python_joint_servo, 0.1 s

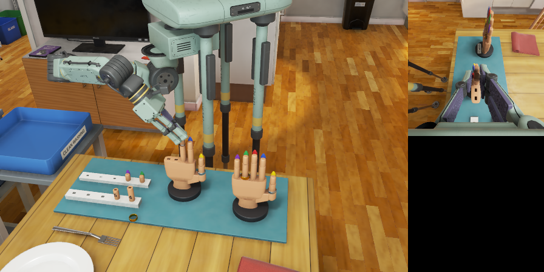R joints 8 104 -68 116 132 -66 150, 343 421 1033, -51 42 -75, 63 78 1, 15. Torso joints 606. Base. Camera 683 1257 1622, -37 -74 -55, -88 47 -3
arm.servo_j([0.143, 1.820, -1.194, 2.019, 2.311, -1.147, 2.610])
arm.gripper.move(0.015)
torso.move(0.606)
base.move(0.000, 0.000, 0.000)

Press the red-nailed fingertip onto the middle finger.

arm.servo_j([0.141, 1.818, -1.201, 2.022, 2.305, -1.144, 2.610])
arm.gripper.move(0.000)
